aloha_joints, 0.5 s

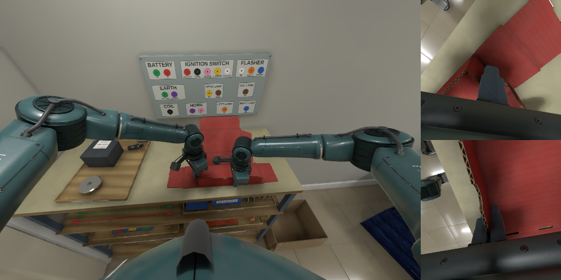R joints 77 34 -104 98 75 -71 -23, 437 -136 16, 0 0 -100, 100 0 0, 3. L joints 92 10 -120 82 97 -62 11, 472 26 48, 0 0 -100, 85 52 0, 0. Torso joints 478. Base. Camera 113 -6 554, 75 -6 -66, -7 -100 0
[1.613, 0.176, -2.087, 1.426, 1.694, -1.079, 0.185, 0.00, 1.336, 0.601, -1.807, 1.707, 1.312, -1.236, -0.398, 0.02, 0.478, 0.000, 0.000, 0.000]

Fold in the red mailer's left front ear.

[1.636, 0.158, -2.088, 1.478, 1.649, -1.069, -0.075, 0.00, 1.341, 0.597, -1.807, 1.707, 1.318, -1.244, -0.404, 0.00, 0.476, 0.000, 0.000, 0.000]
